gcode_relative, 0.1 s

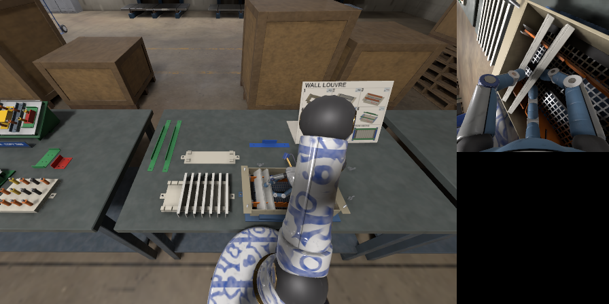R 384 -23 909, 0 75 -66, 0 -66 -75, 26, tips 0 -23 147, 18 10 146, -17 10 146. Base. Head 0 49. Camera 18 151 1547, 66 0 -75, 0 -100 0

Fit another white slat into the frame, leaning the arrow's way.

G91 G1 X0.0 Y0.0 Z0.0 A0.0 B0.0 C0.0 S32.8
M100 (thumb) 0.0 1.7 0.1
